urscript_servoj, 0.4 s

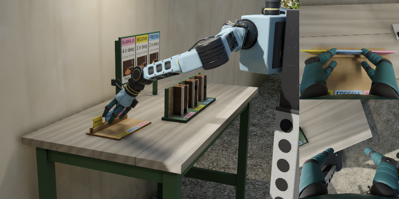R joints 90 104 -72 136 -85 90 -58, 349 -369 239, 25 0 -97, 0 -100 0, 70, tips 19 -43 131, 19 43 131, -19 92 115, -19 -92 115. L joints 103 118 -123 108 -118 34 -67, 380 588 52, 58 20 -79, 32 -95 0, 53, tips 18 34 131, 19 -35 131, -19 -40 131, -19 40 131. Torso joints 701. Base. Camera -868 1554 498, 71 -66 -24, -68 -73 0
servoj([1.5696, 1.8143, -1.2482, 2.3673, -1.4755, 1.5744, -1.0042]) # right
rq_move(94) # right
set_thumb([0.019, -0.043, 0.131]) # right
set_index([0.019, 0.043, 0.131]) # right
set_middle([-0.019, 0.092, 0.115]) # right
set_ring([-0.019, -0.092, 0.115]) # right
servoj([1.7895, 2.0561, -2.1555, 1.8936, -2.0559, 0.6000, -1.1726]) # left
rq_move(133) # left
set_thumb([0.018, 0.034, 0.131]) # left
set_index([0.019, -0.035, 0.131]) # left
set_middle([-0.019, -0.040, 0.131]) # left
set_ring([-0.019, 0.040, 0.131]) # left
set_torso([0.701])
set_base([0.000, 0.000, 0.0000])

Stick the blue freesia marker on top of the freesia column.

servoj([1.5681, 1.8153, -1.2504, 2.3677, -1.4775, 1.5714, -1.0050]) # right
rq_move(95) # right
set_thumb([0.019, -0.044, 0.131]) # right
servoj([1.8103, 2.0967, -2.0267, 1.9888, -2.0196, 0.7607, -1.1862]) # left
rq_move(167) # left
set_thumb([0.018, 0.028, 0.130]) # left
set_index([0.019, -0.025, 0.130]) # left
set_torso([0.702])
set_base([0.000, 0.000, -0.0001])
